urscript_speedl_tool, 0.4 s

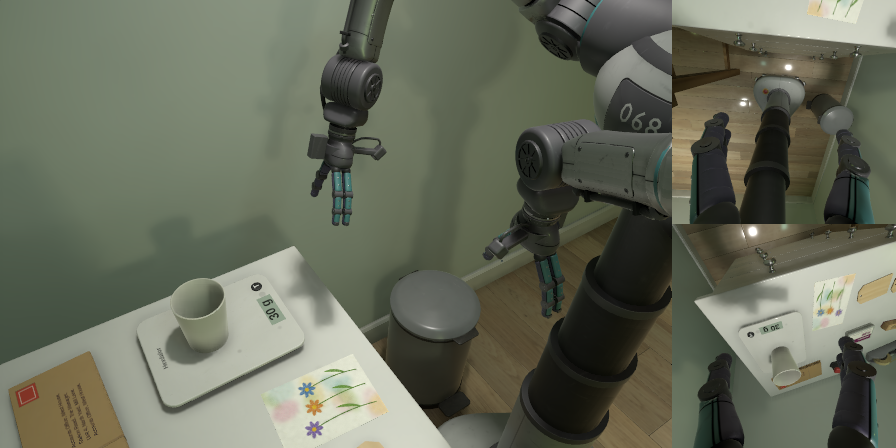R -16 469 576, -20 93 -30, 39 -21 -89, 83, tips 0 -50 96, 8 49 97, -8 49 97. L 209 450 413, 0 100 0, -51 0 86, 83, tips 0 50 96, 8 -49 97, -8 -49 97. Camera 1488, -1 66 75, 100 1 0

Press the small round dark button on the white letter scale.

speedl(in_tool([-0.116, -0.045, 0.186, -0.26, -0.48, 0.24]), a=5) # right
rq_move(0) # right
set_thumb([0.000, 0.000, 0.000]) # right
set_index([0.000, 0.000, 0.000]) # right
set_middle([0.000, 0.000, 0.000]) # right
speedl(in_tool([0.001, 0.000, 0.001, 0.00, 0.00, 0.00]), a=5) # left
rq_move(0) # left
set_thumb([0.000, 0.000, 0.000]) # left
set_index([0.000, 0.000, 0.000]) # left
set_middle([0.000, 0.000, 0.000]) # left
